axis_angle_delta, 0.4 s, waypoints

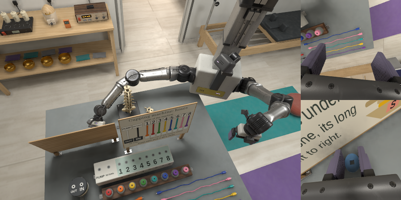R 593 -746 49, 86 0 -51, 0 -100 0, 29. L 561 80 393, 0 0 -100, 0 100 0, 94. Base. Camera 1002 -341 1258, -54 -7 -84, -20 98 5

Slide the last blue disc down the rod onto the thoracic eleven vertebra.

right position: -13.0 5.1 8.9; rotation: 0.18 0.96 0.19 1.8; gripper: 1.9
left position: -0.1 0.0 0.0
base: 0.0 0.0 0.0
